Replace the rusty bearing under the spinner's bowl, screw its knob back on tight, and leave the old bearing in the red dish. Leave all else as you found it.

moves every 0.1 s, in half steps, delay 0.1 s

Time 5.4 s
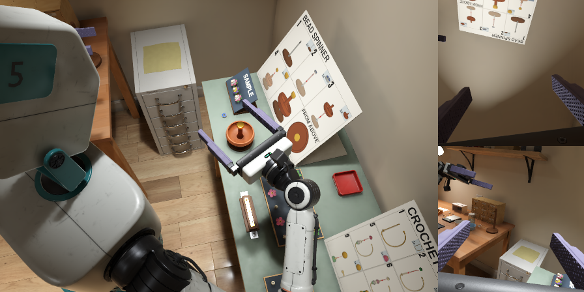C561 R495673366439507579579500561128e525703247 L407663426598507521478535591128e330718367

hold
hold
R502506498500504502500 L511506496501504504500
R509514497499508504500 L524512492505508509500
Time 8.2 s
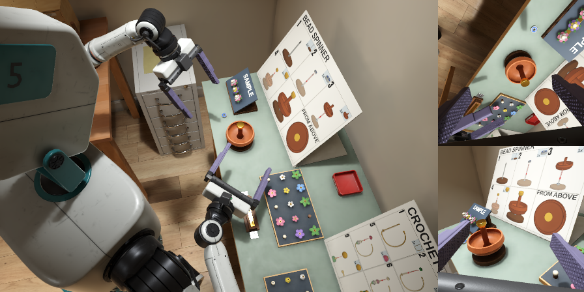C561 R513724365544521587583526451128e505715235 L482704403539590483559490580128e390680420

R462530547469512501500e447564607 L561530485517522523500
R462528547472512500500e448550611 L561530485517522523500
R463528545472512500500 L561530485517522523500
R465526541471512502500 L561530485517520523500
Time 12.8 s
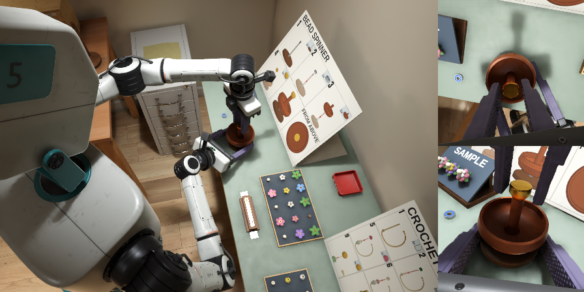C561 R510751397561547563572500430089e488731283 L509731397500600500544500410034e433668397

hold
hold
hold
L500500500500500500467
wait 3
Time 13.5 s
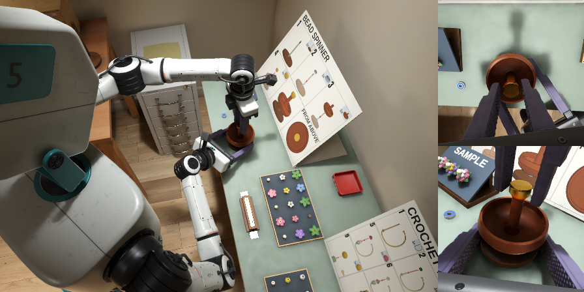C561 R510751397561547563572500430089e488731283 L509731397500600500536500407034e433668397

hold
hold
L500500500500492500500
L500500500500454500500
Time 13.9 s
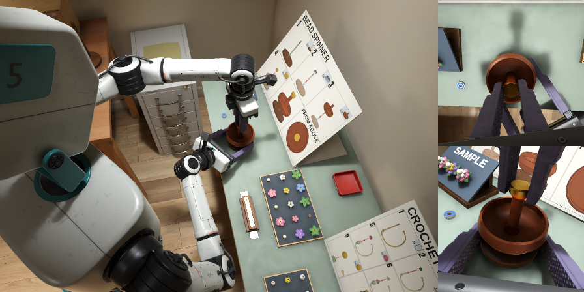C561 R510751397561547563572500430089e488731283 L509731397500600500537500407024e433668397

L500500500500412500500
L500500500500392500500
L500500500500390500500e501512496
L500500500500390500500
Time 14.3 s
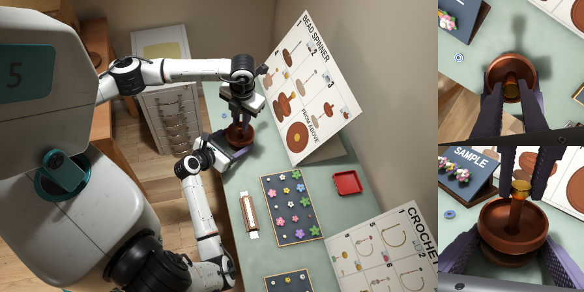C561 R510751397561547563572500431089e488731283 L509731397500600501585500448024e433668397

L500500500500390500500
L500500500500390500500
L500500500500390500500
L500500500500390500500
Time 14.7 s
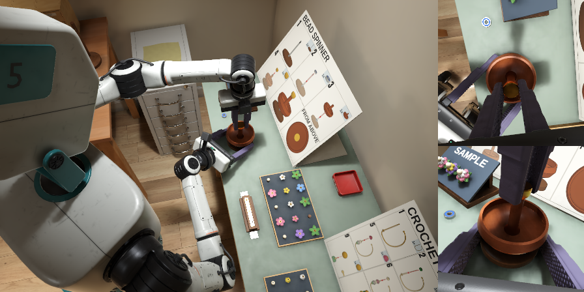C561 R510751397561547563572500431089e488731283 L509731397500600500592500538024e434670396

L500500500500390500500
L500500500500390500500e501514494
L500500500500390500500
L500500500500390500500
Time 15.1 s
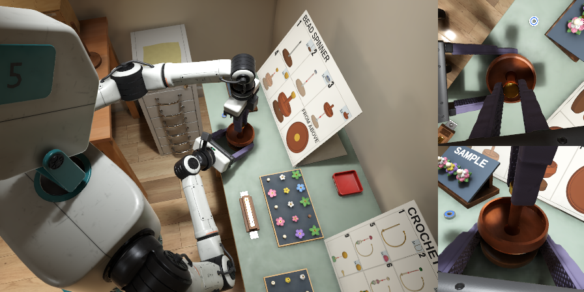C561 R510751397561547563572500430089e488731283 L509731397500600500543500590024e434672396

L500500500500390500500
L500500500500390500500
L500500500500390500500
L500500500500390500500
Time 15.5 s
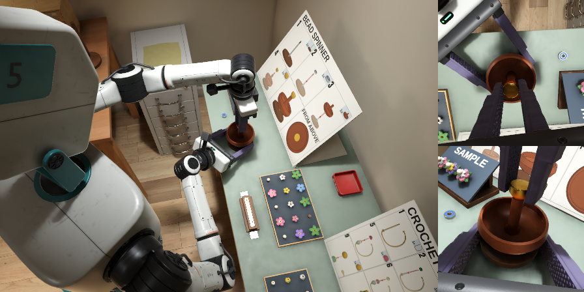C561 R510751397561547563572500430089e488731283 L508731397500600500463500593024e434673395

L500500500500390500500
L500500500500390500500e503514492
L500500500500390500500
L500500500500390500500
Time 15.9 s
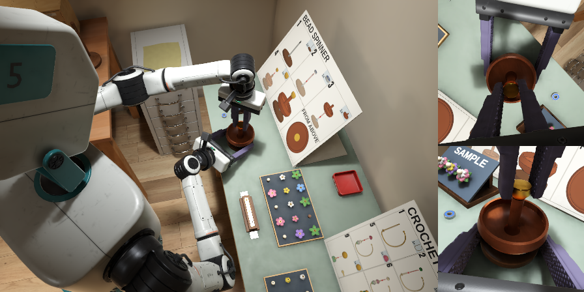C561 R510751397561547563572500430089e488731283 L509731397500600500406500535024e434676394

L500500500500390500500
L500500500500390502500
L500500500500390502500
L500500500500390500500
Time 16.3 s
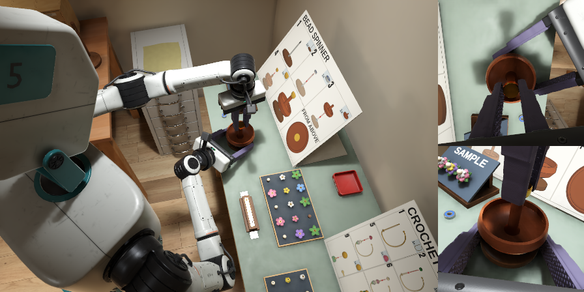C561 R510751397561547563572500430089e488731283 L509731397500600500411500454024e435677392

L500500500500398500500
L500500500500436500500
L500500500500476500500
hold
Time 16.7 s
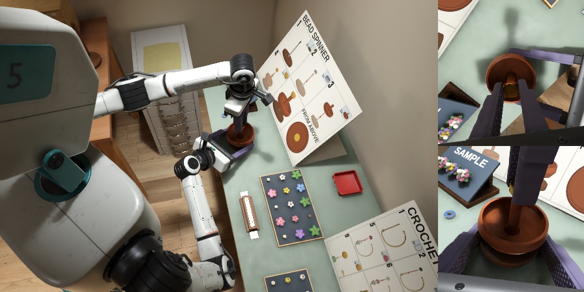C561 R510751397561547563572500431089e488731283 L509731397500600500453500412024e435679391

hold
L500500500500502500510
L500500500500500500509
L500500500500500500500
hold
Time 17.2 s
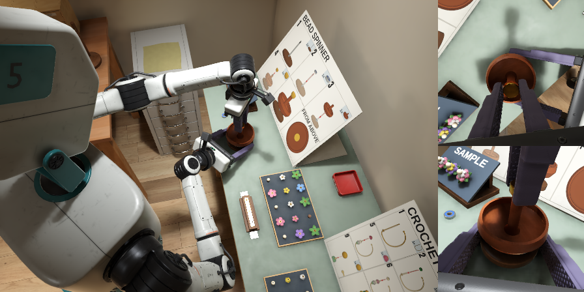C561 R510751397561547563572500430089e488731283 L509731397500600500453500412034e435679391

L500500500500508500500
L500500500500546500500
L500500500500588500500
L500500500500606500500
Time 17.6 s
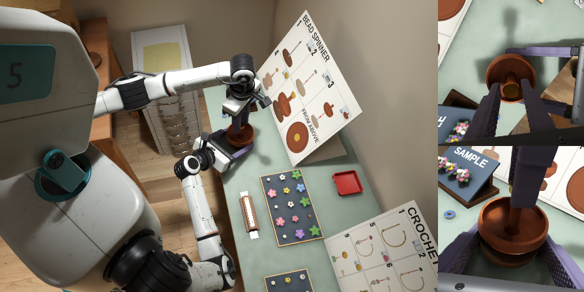C561 R510751397561547563572500430089e488731283 L509731397500600500426500433033e435678392

L500500500500610500500
L500500500500610500500
L500498500500610500500
L500500500498610500500
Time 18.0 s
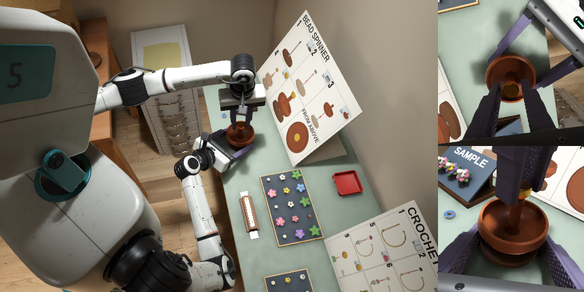C561 R510751397561547563572500430089e488731283 L509731397500600500400500499033e434676393

L500500500498610500500
L500500500500610500500
L500500500500610498500
L500500500500610500500
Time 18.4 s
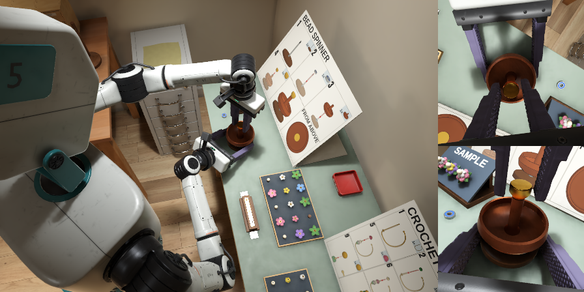C561 R510751397561547563572500430089e488731283 L508731397500600500432500573033e434673395

L500500500500610500500
L502500498500610500500
L500500500500610500500
L500498500498610500500e498498502
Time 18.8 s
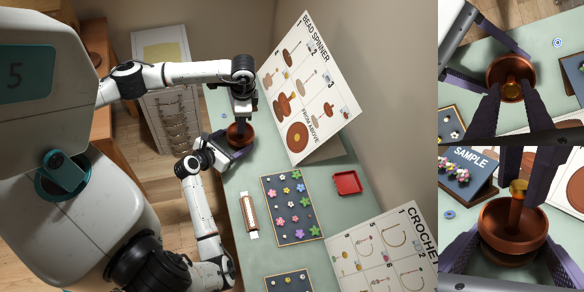C561 R510751397561547563572500430089e488731283 L509731397500600501519499598033e434670396

L500500500498610500500
L500500500500610500500
L500500502500610500500
L500500500500610500500
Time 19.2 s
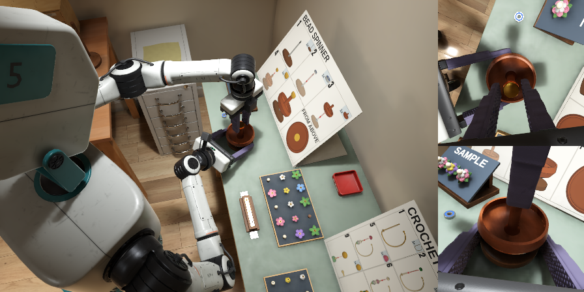C561 R510751397561547563572500430089e488731283 L509731397500600500586500552033e434669396

L500500500500610500500
L500500500500610500500
L500500500500610500500
L500500500500610500500
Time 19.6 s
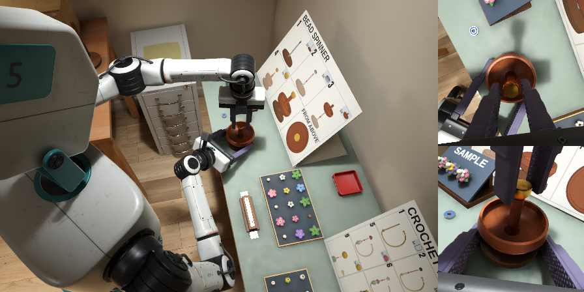C561 R510751397561547563572500430089e488731283 L509731397500600500598500482033e433668397

L500500500500602500500
L500500500500564500500
hold
hold
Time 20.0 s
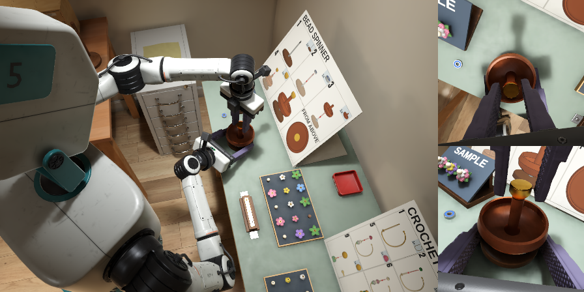C561 R510751397561547563572500430089e488731283 L509731397500600500571500429033e433667398

L500500500500500500500
hold
hold
L500500500500500500467
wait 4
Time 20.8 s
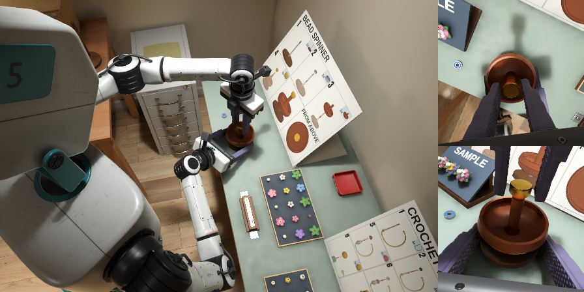C561 R510751397561547563572500430089e488731283 L509731397500600500571500429027e433667398

hold
L500500500500492500500
L500500500500452500500e503510496
L500500500500412500500
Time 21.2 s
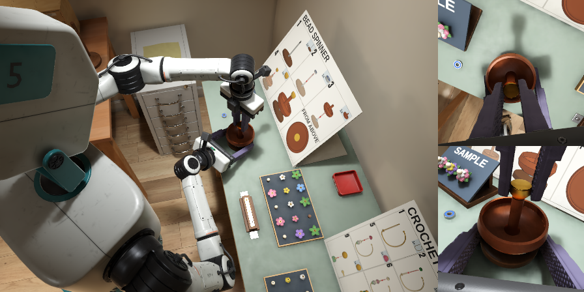C561 R510751397561547563572500430089e488731283 L509731397500600500572500431024e433667398

L500500500500394500500
L500498500500390500500
L500498500500390500500
L500498500500390500500
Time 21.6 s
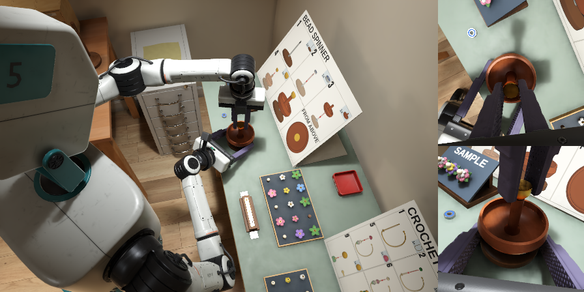C561 R510751397561547563572500430089e488730283 L509731397500600501600500498024e434668397

L500498500500390500500
L500498500500390500500
L500498500500390500500e501510496
L500498500500390500500
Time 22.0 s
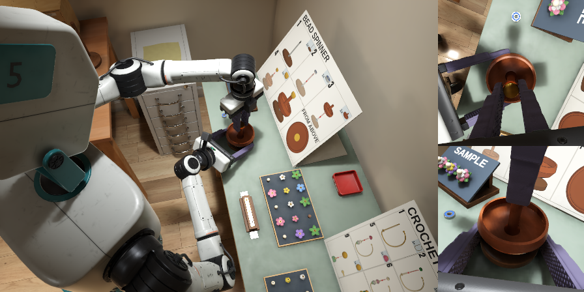C561 R510751397561547563572500430089e488731283 L509731397500600500561500579024e434670396

L500500500500390500500
L500498500500390500500
L500498500500390500500
L500498500500390500500
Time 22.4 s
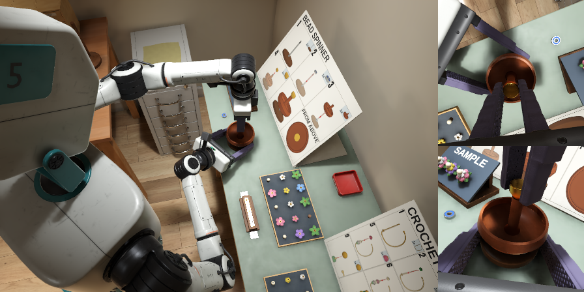C561 R510751397561547563572500430089e488731283 L509731397500600500493500600024e434671396

L500498500500390500500e501514494
L500498500500390500500
L500498498500390500500
L500500498500390500500
